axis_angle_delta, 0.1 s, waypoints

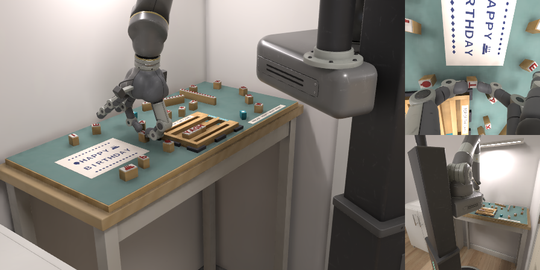R 453 306 899, 14 6 -99, 89 43 15, 16, tips 0 -21 158, 30 125 157, 0 19 161, -30 124 157. Base. Camera -675 661 1387, 84 -38 -39, -42 -91 -1

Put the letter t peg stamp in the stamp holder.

position: 0.0 0.0 -0.1; rotation: -0.67 0.74 0.06 0.3; gripper: 1.4; thumb: 0.0 -0.1 -0.1; index: 0.0 -0.2 0.2; middle: 0.0 -0.4 -0.2; ring: 0.0 -0.2 0.2
base: 0.0 0.0 0.0
